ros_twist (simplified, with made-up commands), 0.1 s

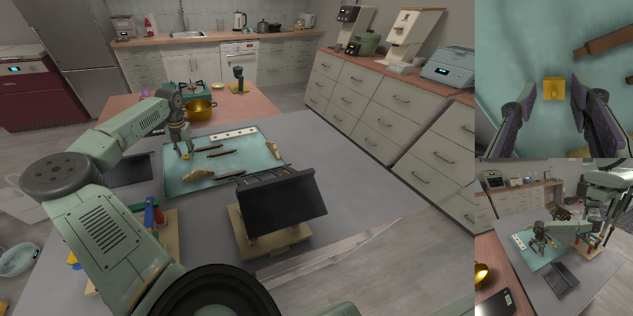R 819 30 833, -1 0 -100, -35 -94 1, 42. Base. Camera 234 -25 1336, 68 -21 -70, -30 -95 0

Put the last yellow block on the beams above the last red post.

twist: {linear: {x: 0.001, y: 0.000, z: -0.017}, angular: {x: 0.00, y: 0.00, z: 0.00}}
gripper: {position: 0.017}
cmd_vel: {linear: {x: 0.000, y: 0.000}, angular: {z: 0.00}}
